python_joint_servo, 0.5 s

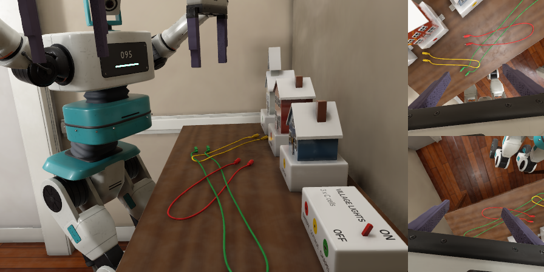R joints -10 131 35 93 -47 104 -155, 371 -359 340, 0 0 -100, 0 100 0, 128. L joints 124 9 -92 72 -59 104 -114, 441 15 297, 0 0 -100, 0 -100 0, 128. Torso joints 281. Base. Camera 911 -769 352, -52 81 -28, 85 53 -5
right.servo_j([-0.176, 2.289, 0.608, 1.615, -0.819, 1.823, -2.705])
right.gripper.move(0.128)
left.servo_j([2.161, 0.165, -1.599, 1.260, -1.027, 1.808, -1.989])
left.gripper.move(0.128)
torso.move(0.281)
base.move(0.000, 0.000, 0.000)

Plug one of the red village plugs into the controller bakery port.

right.servo_j([-0.182, 2.297, 0.611, 1.609, -0.816, 1.821, -2.705])
left.servo_j([2.161, 0.174, -1.598, 1.269, -1.029, 1.805, -1.988])
base.move(0.006, 0.000, 0.042)
